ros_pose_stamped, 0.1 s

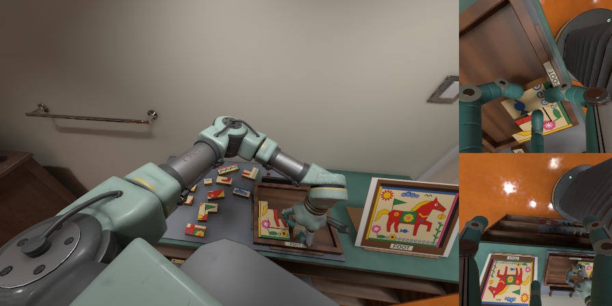R 266 -384 1098, 0 0 -100, 0 100 0, 142, tips 0 -82 147, 71 41 147, -71 41 147. L 428 -32 843, 0 0 -100, -89 -45 0, 33, tips 0 21 131, 26 -12 132, -23 -10 132. Base. Camera 96 41 1418, 63 39 -68, 52 -85 0
right_pose: {position: {x: 0.2662, y: -0.3838, z: 1.0977}, orientation: {x: -0.002, y: -1.000, z: 0.000, w: 0.001}}
right_gripper: {position: 0.1421}
right_thumb: {thumb_x: 0.0000, thumb_y: -0.0818, thumb_z: 0.1467}
right_index: {index_x: 0.0707, index_y: 0.0408, index_z: 0.1467}
right_middle: {middle_x: -0.0707, middle_y: 0.0408, middle_z: 0.1467}
left_pose: {position: {x: 0.4278, y: -0.0322, z: 0.8427}, orientation: {x: -0.852, y: 0.523, z: 0.001, w: 0.002}}
left_gripper: {position: 0.0334}
left_thumb: {thumb_x: 0.0000, thumb_y: 0.0215, thumb_z: 0.1306}
left_index: {index_x: 0.0256, index_y: -0.0116, index_z: 0.1323}
left_middle: {middle_x: -0.0225, middle_y: -0.0098, middle_z: 0.1318}
base: {forward: 0.0000, left: 0.0000, turn_left: 0.000}

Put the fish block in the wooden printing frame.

right_pose: {position: {x: 0.2663, y: -0.3839, z: 1.0976}, orientation: {x: -0.002, y: -1.000, z: -0.001, w: 0.001}}
left_pose: {position: {x: 0.4293, y: -0.0283, z: 0.8384}, orientation: {x: -0.859, y: 0.512, z: -0.002, w: 0.000}}
left_gripper: {position: 0.0188}
left_thumb: {thumb_x: 0.0000, thumb_y: 0.0222, thumb_z: 0.1306}
left_index: {index_x: 0.0184, index_y: -0.0101, index_z: 0.1293}
left_middle: {middle_x: -0.0161, middle_y: -0.0090, middle_z: 0.1289}
base: {forward: -0.0001, left: 0.0001, turn_left: 0.000}
